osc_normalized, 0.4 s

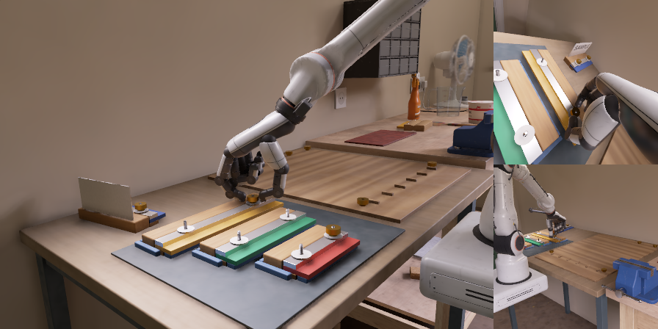R 524 248 33, -1 0 -100, 87 50 -1, 13, tips 26 42 154, 26 89 156, 9 63 98, -14 59 88, -30 57 79. Camera -38 858 317, 67 -71 -24, -73 -68 -4

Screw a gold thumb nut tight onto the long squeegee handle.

[0.000, -0.001, 0.000, 0.000, 0.000, 0.000, 0.94, -0.100, 0.049, 0.001, 0.092, -0.039, 0.000, 0.000, 0.000, 0.000, 0.000, 0.000, 0.000, 0.000, 0.000, 0.000]
